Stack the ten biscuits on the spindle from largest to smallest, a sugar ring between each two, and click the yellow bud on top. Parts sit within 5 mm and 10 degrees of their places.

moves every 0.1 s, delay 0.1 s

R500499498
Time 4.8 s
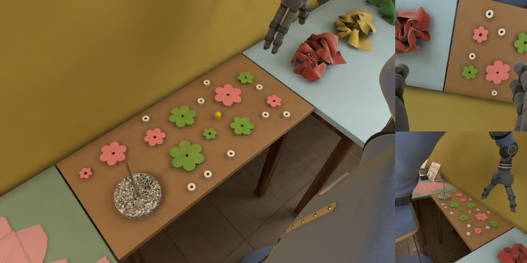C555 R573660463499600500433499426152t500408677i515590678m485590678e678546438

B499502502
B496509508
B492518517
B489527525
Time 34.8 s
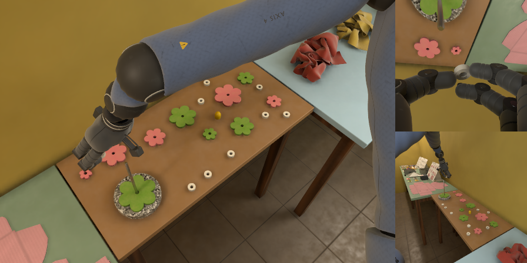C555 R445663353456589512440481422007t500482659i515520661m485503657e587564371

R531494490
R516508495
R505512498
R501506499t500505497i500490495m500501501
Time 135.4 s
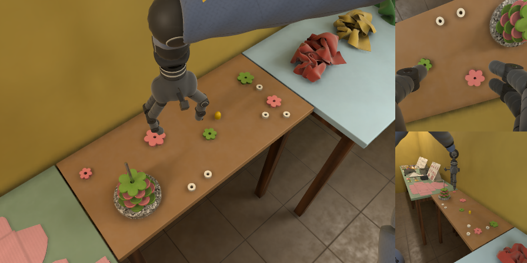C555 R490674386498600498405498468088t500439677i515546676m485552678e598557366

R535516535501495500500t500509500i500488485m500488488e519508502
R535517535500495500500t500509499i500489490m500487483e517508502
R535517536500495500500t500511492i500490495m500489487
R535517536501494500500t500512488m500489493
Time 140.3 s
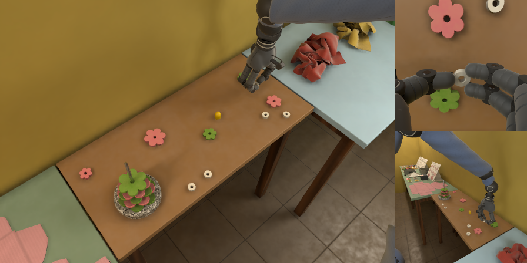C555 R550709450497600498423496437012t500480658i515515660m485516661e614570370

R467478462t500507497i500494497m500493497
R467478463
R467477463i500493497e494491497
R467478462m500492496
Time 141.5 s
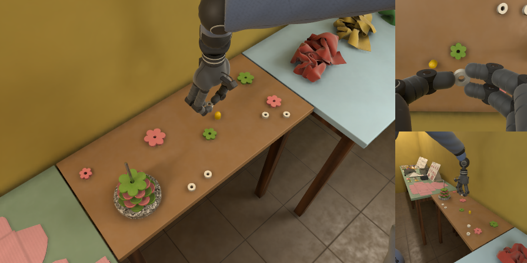C555 R506682402497600498422496437012t500481658i515514660m485515661e606557364

R467477462
R468478463
R467478462t500506498i500494497m500493497
R467478463i500494496m500493496e476491497
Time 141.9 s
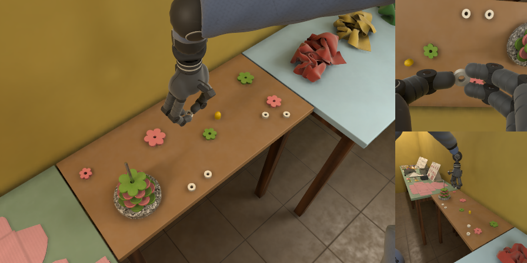C555 R491673386497600498422496437012t500481658i515514660m485515661e598554363

R467478463t500507497i500493496
R467477462
R467478462
R467478462
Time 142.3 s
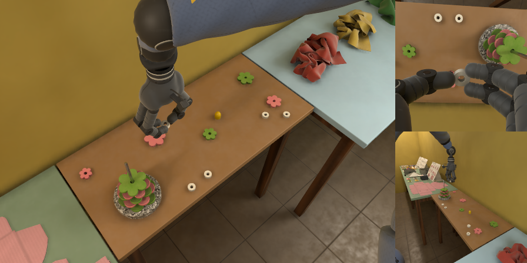C555 R476664370497600498422496437012t500480658i515514660m485515661e586548360

R466478462
R467480462e470487488
R468485464
R471492466
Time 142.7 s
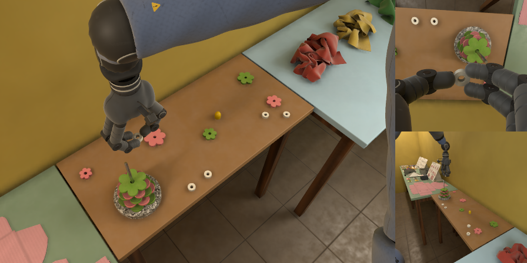C555 R462656354497600498422496437012t500480658i515514660m485515661e573541354

R482504479
R494512492
R501510499
Rt500505498i500495497m500494497
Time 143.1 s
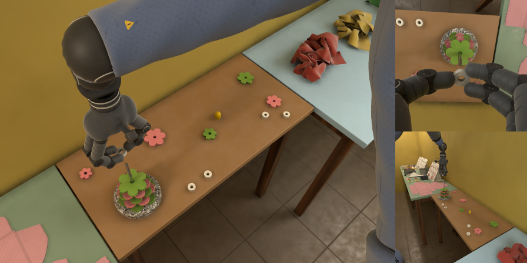C555 R457660349497600497422496437012t500480658i515514660m485515661e567542354

hold
hold
hold
hold
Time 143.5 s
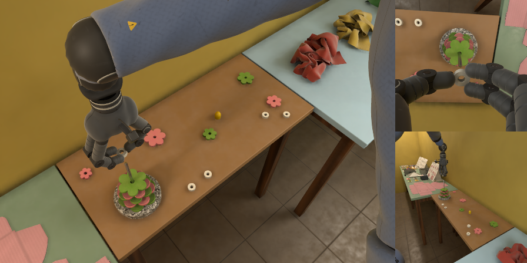C555 R456659348496600497422495437012t500480659i515514660m485515661e567542355

hold
hold
R502498499
hold
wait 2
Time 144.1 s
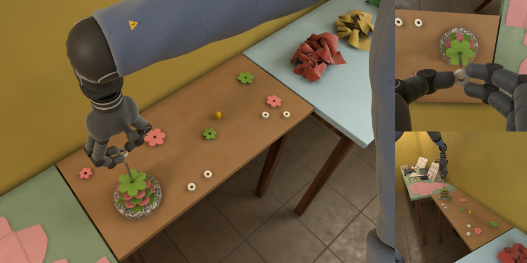C555 R457659349496600497422495437012t500480659i515514660m485515661e568542355

R500506499
R499514499500500501500
R500518499
R501516499499500502500
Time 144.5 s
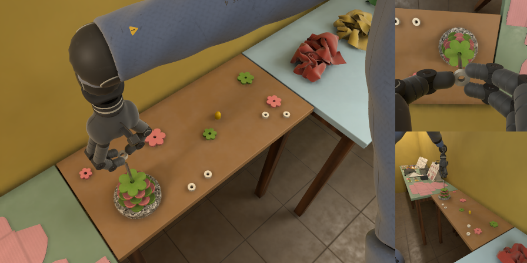C555 R456665349496600497422494437012t500480659i515514660m485515661e567545357

R502513498
R502509499
R501507498500500501500
R500506498
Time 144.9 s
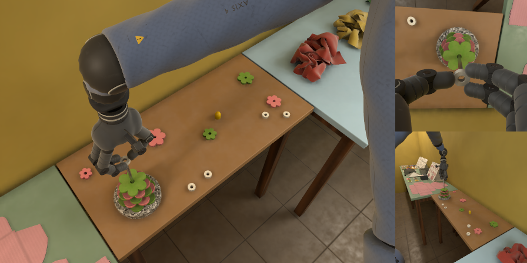C555 R456670349494600495423493437012t500480659i515514660m485515661e567548360

R501506499
R501506499
R501507499
R501510499
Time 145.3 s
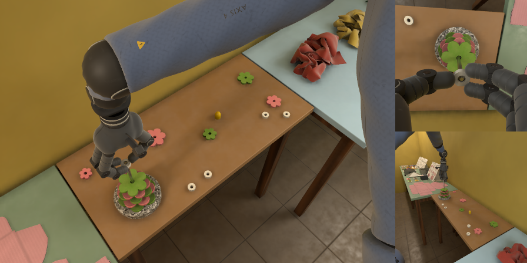C555 R456674349494600495423492437012t500480659i515514660m485515661e567550361

R501517499
R501523499
R501529499
R501531498
